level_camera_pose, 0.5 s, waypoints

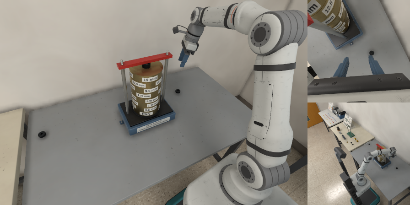R 161 438 754, -22 97 -1, -2 1 100, 52. Base. Camera 1489, 2 70 71, 100 -3 0
R540609439478597499498501600052 B500500500

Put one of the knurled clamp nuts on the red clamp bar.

R546656456499600500524500597052
